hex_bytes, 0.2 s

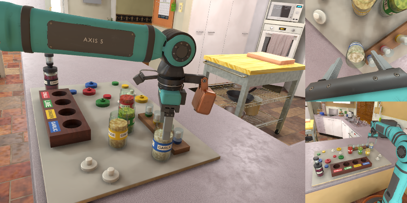R 64 316 558, 0 100 0, -5 0 100, 84. Camera 432, 4 40 92, 100 -9 0

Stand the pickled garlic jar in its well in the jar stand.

7FF7FE8BE8008008003C8
